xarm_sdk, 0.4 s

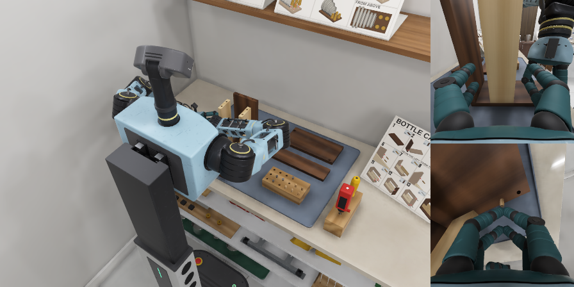R 364 121 64, 12 25 -96, -89 45 0, 0, tips 18 -4 131, 19 8 131, -19 7 130, -19 -4 130. L 454 164 135, 3 -100 2, -100 -3 -2, 86, tips 19 51 131, 19 -52 131, -19 -51 131, -19 51 131. Base. Camera -505 -671 1291, 53 47 -71, 60 -80 -8
right.set_servo_cartesian([363.9, 121.1, 64.3, 180.0, 16.1, -116.7])
right.set_gripper_position(0)
right.move_thumb(18.5, -3.6, 130.7)
right.move_index(18.6, 7.8, 131.3)
right.move_middle(-18.6, 7.5, 130.2)
right.move_ring(-18.6, -4.4, 130.5)
left.set_servo_cartesian([454.5, 164.1, 135.2, -49.6, -88.6, 141.5])
left.set_gripper_position(657)
left.move_thumb(18.8, 51.1, 131.2)
left.move_index(18.6, -51.5, 131.4)
left.move_middle(-18.6, -51.3, 131.3)
left.move_ring(-18.6, 51.2, 131.1)
base.move(0.0, 0.0, 0.0)

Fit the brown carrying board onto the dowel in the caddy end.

right.set_servo_cartesian([360.2, 121.2, 64.0, 179.9, 16.1, -116.7])
right.move_thumb(18.5, -2.3, 129.6)
right.move_index(18.6, 4.0, 129.4)
right.move_middle(-18.6, 5.0, 129.1)
right.move_ring(-18.6, -1.4, 128.5)
left.set_servo_cartesian([453.6, 164.9, 137.1, -64.5, -88.5, 156.4])
left.set_gripper_position(648)
left.move_thumb(18.8, 50.1, 131.2)
left.move_index(18.6, -50.5, 131.4)
left.move_middle(-18.6, -49.3, 131.3)
left.move_ring(-18.6, 49.2, 131.1)
